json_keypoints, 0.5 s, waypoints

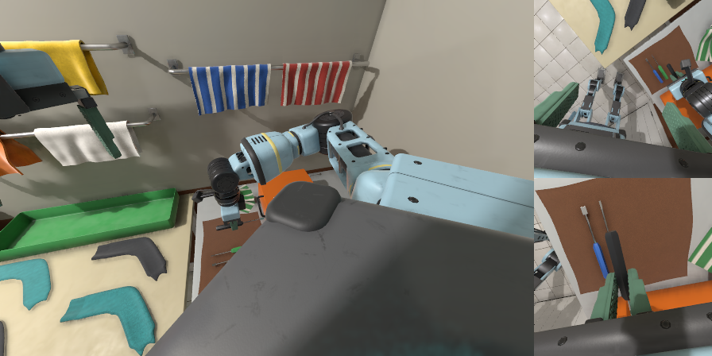R 399 -292 923, 0 -2 -100, 77 -64 1, 15. L 427 -61 1279, 0 0 -100, 0 -100 0, 110. Base. Head -54 40. Camera 106 -69 1417, 45 -62 -64, -81 -58 0
{"right": {"points": [400.0, -289.5, 1042.6, 386.0, -280.7, 922.4, 412.9, -302.8, 922.7]}, "left": {"points": [427.2, -60.8, 1398.8, 427.4, -125.9, 1278.9, 427.2, 4.1, 1278.8]}, "base": [0.0, 0.0, 0.000], "head": [-0.948, 0.700]}

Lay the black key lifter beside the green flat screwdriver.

{"right": {"points": [404.3, -231.9, 984.8, 396.7, -227.4, 864.7, 412.2, -240.1, 864.9]}, "left": {"points": [427.2, -60.6, 1398.9, 427.4, -125.8, 1279.0, 427.2, 4.2, 1278.8]}, "base": [-0.1, 0.1, 0.000]}
